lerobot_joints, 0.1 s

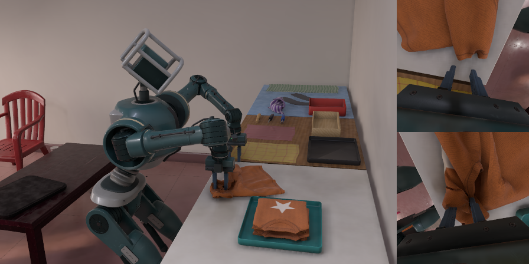R joints 103 4 -110 111 -84 69 13, 310 44 28, 0 0 -100, 100 0 0, 34. L joints -24 101 8 132 87 -71 -45, 309 344 29, 1 0 -100, -100 0 -1, 34. Torso joints 267. Base. Camera 668 -1529 781, -26 92 -31, 97 26 -3
{"right_j1.pos": 102.8, "right_j2.pos": 4.0, "right_j3.pos": -109.5, "right_j4.pos": 110.5, "right_j5.pos": -84.1, "right_j6.pos": 68.6, "right_j7.pos": 13.2, "right_grip.pos": 30, "left_j1.pos": -23.6, "left_j2.pos": 101.2, "left_j3.pos": 8.5, "left_j4.pos": 131.8, "left_j5.pos": 87.2, "left_j6.pos": -71.2, "left_j7.pos": -44.7, "left_grip.pos": 31, "t1.pos": 267.2, "forward.pos": 0.0, "left.pos": 0.0, "turn_left.pos": 0.0}

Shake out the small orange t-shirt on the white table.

{"right_j1.pos": 102.9, "right_j2.pos": 4.0, "right_j3.pos": -109.3, "right_j4.pos": 110.6, "right_j5.pos": -83.9, "right_j6.pos": 68.7, "right_j7.pos": 13.1, "right_grip.pos": 31, "left_j1.pos": -23.1, "left_j2.pos": 101.1, "left_j3.pos": 8.4, "left_j4.pos": 131.9, "left_j5.pos": 87.4, "left_j6.pos": -71.6, "left_j7.pos": -44.8, "left_grip.pos": 31, "t1.pos": 267.2, "forward.pos": -0.1, "left.pos": 0.0, "turn_left.pos": 0.0}
